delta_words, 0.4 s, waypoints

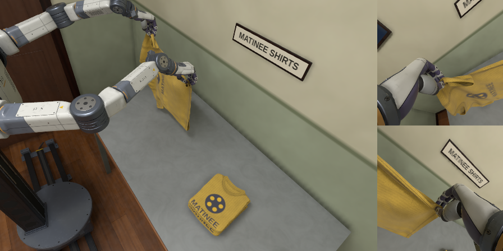R 45 609 893, 28 94 20, 77 -34 54, 2, tips 17 41 122, 21 57 125, 4 58 125, -12 54 121, -28 56 109. L -149 524 1166, 20 97 13, -79 24 -57, 0, tips 16 -42 123, 21 -57 125, 4 -56 125, -13 -52 122, -27 -54 109. Base. Camera 1026, 6 71 70, 100 -8 0

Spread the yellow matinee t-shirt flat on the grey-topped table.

R up 21 close 1t500508497i500494498m500497499r500501500l500501500 L up 21t500492497i499508497m500503499r500500500l500500500 B500500500
